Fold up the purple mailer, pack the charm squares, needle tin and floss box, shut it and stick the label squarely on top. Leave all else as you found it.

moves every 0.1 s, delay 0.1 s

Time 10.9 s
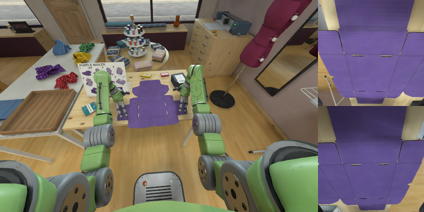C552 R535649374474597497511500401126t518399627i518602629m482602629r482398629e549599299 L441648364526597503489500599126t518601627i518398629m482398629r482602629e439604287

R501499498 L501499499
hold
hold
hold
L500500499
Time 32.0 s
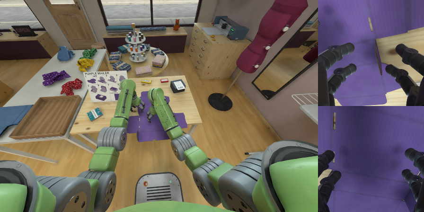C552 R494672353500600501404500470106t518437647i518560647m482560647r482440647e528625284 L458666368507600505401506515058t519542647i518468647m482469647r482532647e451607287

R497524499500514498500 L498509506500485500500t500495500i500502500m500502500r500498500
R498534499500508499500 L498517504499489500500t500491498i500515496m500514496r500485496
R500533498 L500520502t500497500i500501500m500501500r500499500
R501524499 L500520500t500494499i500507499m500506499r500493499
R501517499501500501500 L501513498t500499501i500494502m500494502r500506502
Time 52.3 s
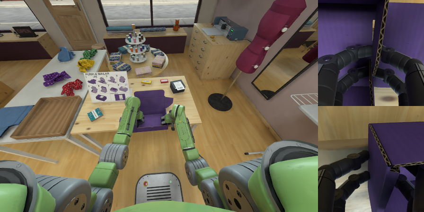C552 R515686351480595525402484486008t518497642i518522644m482520643r482497642e544641261 L458687351500600502400500491000t518510647i518496639m482494640r482507640e452620274

R500499500t500521489i500473488m500469485r500534477
R501499500500500500500t500520489i500472487
R502499500m500468484
R502499501m500467483
R503499501i500469485m500466482
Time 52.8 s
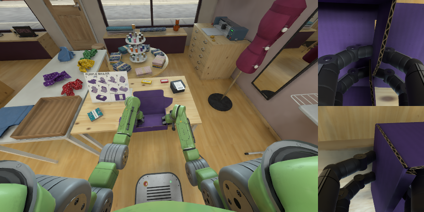C552 R517686351480595525402483486002t518502641i518521644m482520644r482501642e544641261 L458687351500600502400500491000t518510647i518496639m482494640r482507640e452620273

R504499500
R504499500
R504499500
hold
hold
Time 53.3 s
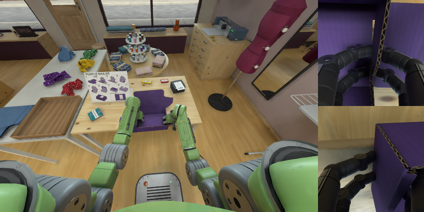C552 R518686351480595526402483486002t518502641i518521644m482521644r482502642e545641261 L459687351500600502400500491000t518510647i518496639m482494640r482507640e453620273

hold
Rt500513493i500474488m500470486r500525483 Lt500497499i500508496m500509496r500490496
Rt500508496i500482493m500478491r500518489 Lt500499500i500502500m500502500r500498500
Rt500504498i500488495m500483493r500513493 Lt500501500i500499500m500500501r500501500
Rt500502499i500491497m500487495r500510495 Lt500501499i500498500m500499500r500501500
Rt500501500i500494498m500490497r500508497 Lt500502500i500498500m500499500r500501500
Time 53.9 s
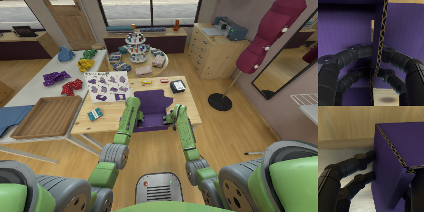C552 R518686351480595525402483486004t518501642i518521644m482521644r482501643e545641261 L459687351500600501400500491000t518511647i518496639m482493641r482509641e453620273

Rt500500501i500495498m500491497r500506498 Lt500503500i500498500m500498500r500502500
Rt500499500i500496498m500492497r500505497 Lt500512501i500489504m500489503r500510503
Ri500497499m500493497r500505498 Lt500515501i500482506m500483505r500516505
Rt500499500i500498499m500494498r500504498 Lt500517502m500486505r500513505
Rt500502499m500495499r500507496 Lt500516502i500492503m500493503r500507503
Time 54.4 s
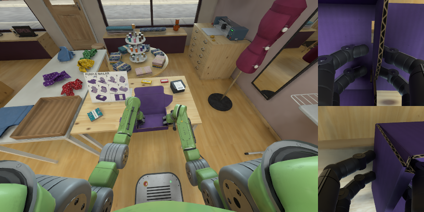C552 R518686351480595525402483486007t518500643i518523644m482522645r482501644e545640261 L459688350500600500400500491013t518515645i518485643m482484643r482518643e452620274

Rt500501499 Lt500513502i500496502m500496502
Ri500497500m500495499r500506497 Lt500506501i500496502r500502501
L499497498t500496500i500502500m500502500r500497500
Ri500497500m500495499 L499478499501500499500t500490499i500507499m500507499r500491498
Ri500498499 L500457501503500498500t500488498i500511497m500511497r500488497
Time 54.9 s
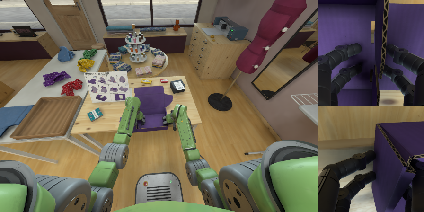C552 R518686351480595525402483486007t518500642i518523645m482523645r482501643e545640261 L459688350500600500400500491033t518527646i518478646m482478646r482523646e452620273

Rm500496499 L500446501504499498500t500491498i500510497m500511497r500489497
L506449502503499498500t500504501i500493502m500493502r500507502
Rr500505497 L521462506502500498500
L536477510500500497500
L546491512499500497500t500502501r500504501
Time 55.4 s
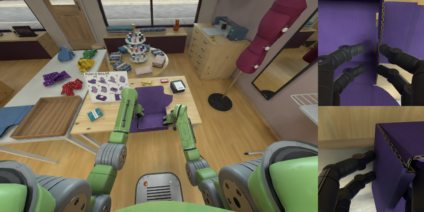C552 R518685351480595525402483486007t518500642i518523645m482523645r482501643e545641261 L462665352503600506401504490024t518521646i518481645m482481646r482519646e453613272

R501500500 L551497513500500496500
L552500512500500496500
L552499512500500496500
L552499512500500496500
L549501511501501496500
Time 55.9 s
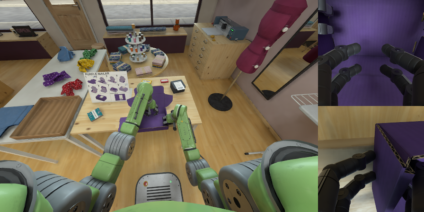C552 R518686351480595525402483486007t518500642i518523644m482523645r482501643e545640260 L488663358509599504401509490030t518523647i518477646m482477646r482523646e462608281

L544506509501500497500
L533509506501500497500
L517506503
hold
L499499499
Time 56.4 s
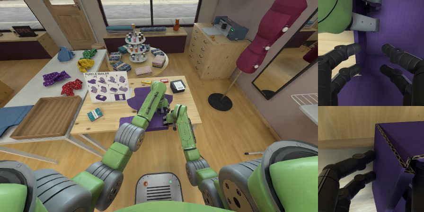C552 R518686351480595525402483486007t518500642i518523644m482523645r482501643e544640260 L507666363513599504401514490030t518523647i518477646m482477646r482523646e470605288

hold
L499499499500500500500
L500500499
R499499499 L501505499
R498498498 L503511498
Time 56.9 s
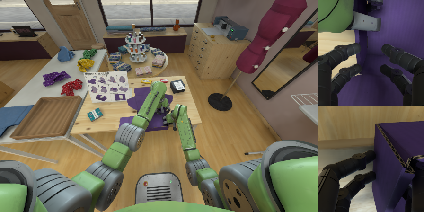C552 R518686351480595525402483486007t518500642i518523644m482523645r482501643e545640260 L507666363514599505401514490030t518523647i518477646m482477646r482523646e470605288

L501514497
L499513497
R500498500 L495513497
R500499500t500503500i500495499m500493498r500508497 L492513498
R500501500 L490515497i500502501
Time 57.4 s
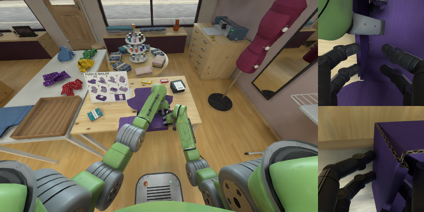C552 R518686351480595525402483486007t518500642i518523644m482523645r482501643e544641260 L508671363514599505402515491031t518523647i518475646m482476647r482523646e470607288

R500502500 L488518497i500504501m500503500
Rm500492498 L489519497i500506502m500505500
Ri500494499 Li500509501m500507499
Li500511501m500510499
L493519497499500505500i500513501m500511498
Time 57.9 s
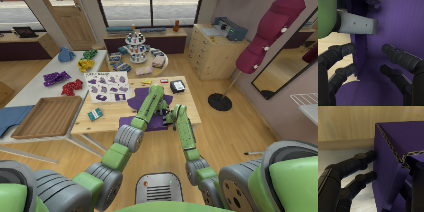C552 R518686352480595526402483486006t518502643i518524645m482524645r482502644e544641262 L506671364518598506402518491037t518523647i518469646m482470648r482523646e468608289

Li500515501m500512498
Li500516500m500514498
R499503500499500500500 L491519497i500517500m500514497
R499504501 L489520497i500518500m500515497
L487520497i500519499m500516496
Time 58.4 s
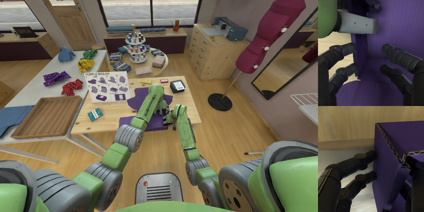C552 R518686352480595526402483486006t518502643i518524645m482524645r482502644e544641262 L506671364518598505402519492037t518523647i518470647m482471648r482523646e468608289

L486521496i500521499m500517496
Li500523498m500519495
Li500525497m500521494
Li500527496m500523493
Li500528495m500524492
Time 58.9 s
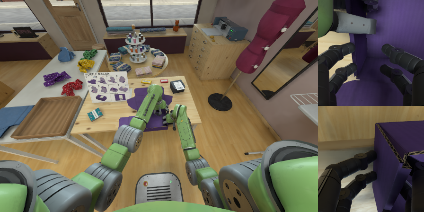C552 R517686352479594525403483486006t518502643i518524645m482524646r482503643e544641263 L505671364519598505402519492037t518523647i518470648m482471648r482523646e467608289

Rm500490497 Li500529495m500523492
Ri500497499r500502499 L491523496i500525495
R501505501 L490525496m500513495
Rt500503498m500488496 L490526496m500511496
R500506501 L489528496i500524495m500510497
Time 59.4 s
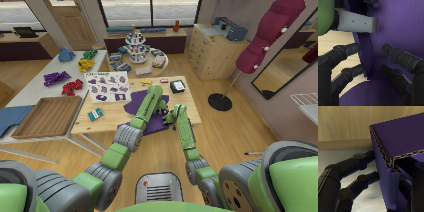C552 R517686353479594526403483485006t518500643i518523645m482528646r482507642e544641263 L505671365519598506402519491031t518523647i518476646m482483645r482523646e467608290

Rm500487497r500501500 Lm500509497
Rt501503499m500486497 Lm500507498
Lm500506499
Lm500505499
Rt501504498i500494499m500482495r500503498 Lm500504500
Rt501513492i500481493m500468488r500515490 L491522496i500524496m500503500
R500504501t501522484i500466483m500455477r500527478 L494515497m500501501
Rt500524483i500465482m500453475r500527477 L497507498i500524496m500501501
R501503501 L499500499m500499501
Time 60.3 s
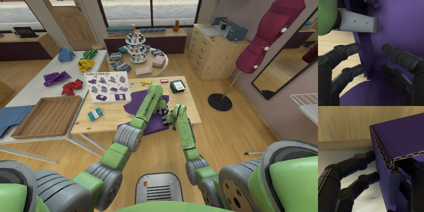C552 R517686352479594525403483485003t518501643i518521644m482527645r482508641e544641263 L505671365518598505402518491030t518523647i518477647m482483645r482523646e468608290

R501502500 L499492499m500495501
L498484499i500520493m500494501
Rm500455476 L497483498i500518492
Rm500454475r500526478 Li500513493
Ri500465481m500456476r500528476 Li500487502
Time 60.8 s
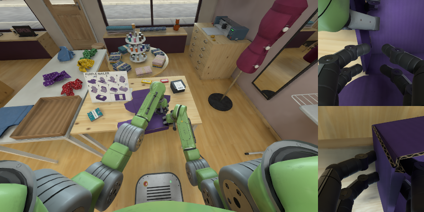C552 R518686351479595525403483485002t518503642i518521644m482525645r482507641e545640260 L506666363514599505401514491012t518523647i518495644m482478647r482523646e469605287

R500502498 Li500481504
Li500483504
L500500500
Lt500501500i500495501m500499500r500501500
R501502498499502499500 L501500499t500502500i500496500m500498500r500502500
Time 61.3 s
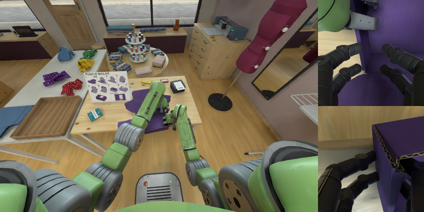C552 R518686351480595525403483486002t518503642i518521644m482525645r482507641e544641260 L505665363513599505401514491028t518523647i518479646m482477647r482523646e469605288

R503502496499505499500 L502500498m500498500
R503502495499506500500 L502501498
R503502496499507500500r500528477 L502501498
R502502497499507500500 L502501498
R502502497499506499500 L502500498
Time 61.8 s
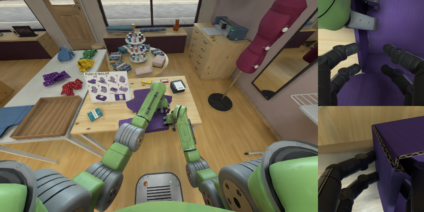C552 R519686350482595527402483493002t518503642i518521644m482525645r482507641e545641259 L506666363513599505401514491034t518525647i518475647m482475647r482525647e470605288

R502502497499504499500 L501500499500501499500
hold
L500500499500500500500
Rt501522483r500527478
hold
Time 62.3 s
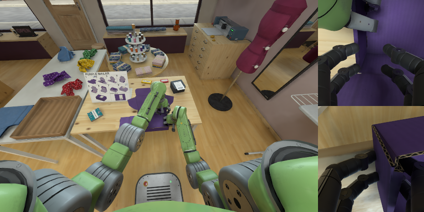C552 R520686350484595527401484498002t518503642i518521644m482525645r482507641e545641258 L507666363514599505401514492034t518525647i518475647m482475647r482525647e470605288

hold
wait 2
L499500498
hold
L500499498
hold
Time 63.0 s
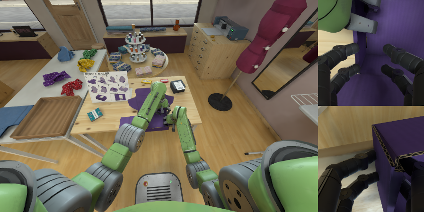C552 R520686350484595527401484498002t519503642i518521644m482525645r482507641e545641258 L507666362514599505401514492034t518525647i518475647m482475647r482525647e470605288

hold
Rt500520485i500468484m500460480r500524482
Rt500515490i500476490m500468487r500516490
Rt500512493i500482493m500474490r500511494
R500502498t500509494i500486495m500478492r500507496
Rt500508495i500489496m500481494r500505498
Rt500507496i500491497m500483495r500503499
Rt500506497i500493498m500486496r500502500 L500501499
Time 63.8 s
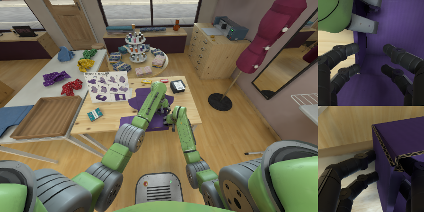C552 R519686350484595527401484498004t519502643i518522645m482525645r482506642e545641258 L507666362514599505401514492034t518525647i518475647m482475647r482525647e470605288

Rt500505497i500494498m500487496r500501500 L500506498500501500500
Ri500495498 L500512498
Rt500504497 L500514498
R500502498500501500500t500504498i500495499 L498512499
R500503498i500496499 L496511499
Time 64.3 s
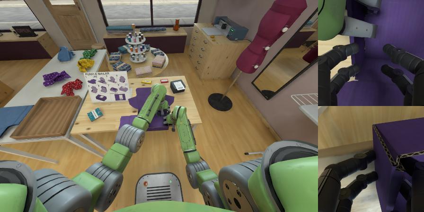C552 R519686350484595527401484498005t519501643i518522644m482525645r482504643e545641258 L507670362514599504401514492033t518525647i518476646m482475647r482525647e470606287

R500504498m500488497 L494512498
R500505499m500489497 L494511498i500498501
R500506499 L494510498
L496507499i500497501
Li500497501
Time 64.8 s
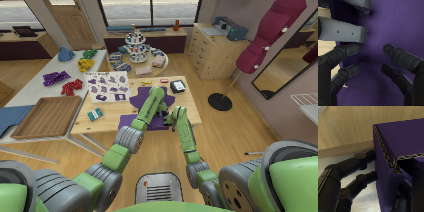C552 R520686350484595528401483499005t519501643i518522644m482525645r482504643e545641259 L505675362514599505401515492033t518525647i518476646m482476647r482525647e468609287

hold
L500503499
L500501499i500498501
R500504498 L499492499e500500499
R500503498 L500481499e501497500
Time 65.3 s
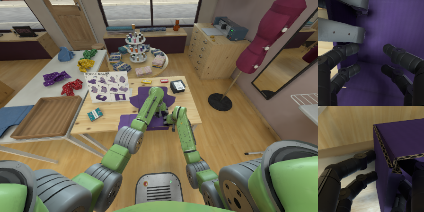C552 R520686350484595528401483499005t519501643i518523644m482525645r482504643e545641259 L504675362514599504401515492034t518525647i518474647m482476647r482525647e468609287

R500502498 L507477500i500500499
R500501498 L513481500i500501499
L511490500
Li500501500
L500499499
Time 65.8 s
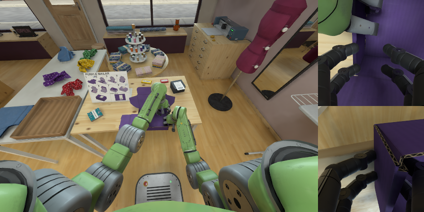C552 R519686350484595528401483499005t519502643i518523645m482525645r482504643e545641258 L508667362513599504401514492034t518525647i518474647m482476647r482525647e470606287

hold
hold
Rm500490498r500504498
L501502499500502500500
R499501498 L503506500500505500500
L503509500500506500500
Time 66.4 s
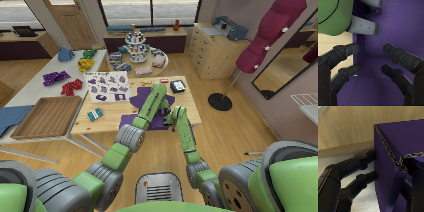C552 R520686350484595528401484499005t519502643i518523645m482525645r482504643e545641258 L508667362514599504401514493034t518525647i518475647m482476647r482525647e470606287

L501510500
L499510499
R500502499 L497512499
R500503499 L495516498
R500504499 L494520498
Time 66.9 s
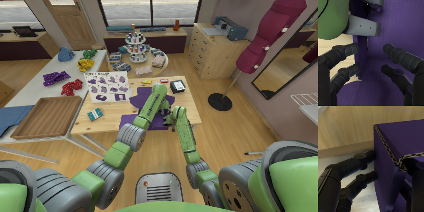C552 R520686350484595528401484499005t519502643i518523645m482525645r482504643e545641259 L509670363515599504401515499034t518525647i518474645m482475646r482525647e470607290

R500505499 L493522498i500501502
Lm500500501
Li500502503
Li500503503
Li500504504
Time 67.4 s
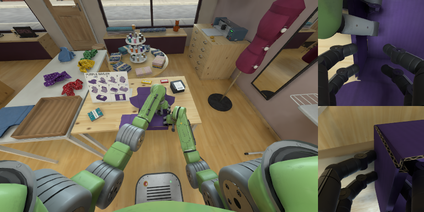C552 R520687351484595528401484499005t518502643i518523645m482525646r482504643e545641260 L509671364518598504402518499036t518525647i518473645m482474646r482525647e470608291

L495521498
L494523498i500505504
L493525498m500502501
Rr500505497 L493527498500499505500i500506504
L493528498
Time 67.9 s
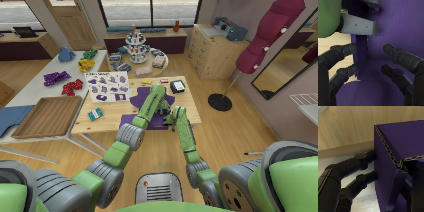C552 R520687351484595528401484499005t518502643i518523645m482525646r482504643e545641260 L508671364519598504402519500037t518525647i518472646m482473646r482525647e469608291

Li500507504m500503501
Li500508504m500504501
Li500509504
Li500510503
Lm500505500
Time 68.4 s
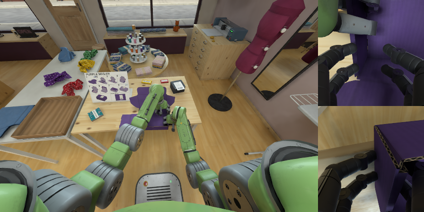C552 R520687352484595528401484499005t518502643i518523645m482525646r482504643e545641261 L508671365520598504402520500037t518525647i518472647m482473648r482525647e469608291

L493529498500498505500i500510502m500505499
R499505500 L492530498500498502500i500511502
R499506500 L492530498500499500500
R500507499 L491530498500499499500i500512502m500506499
L492530498500499499500i500513502m500506498
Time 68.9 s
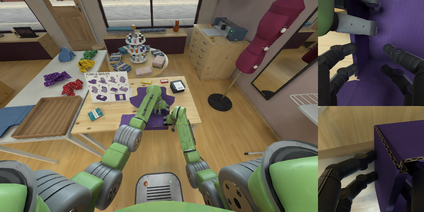C552 R519687352484595529401484499005t518502642i518524645m482525646r482504642e544641261 L508671365527596504404527501037t518525647i518471647m482473648r482525647e467609291

R499508499 L492530498500499499500i500514501
L494529498500498501500i500516500m500507498
Li500520499m500499500
Li500524498m500497501
Li500528497
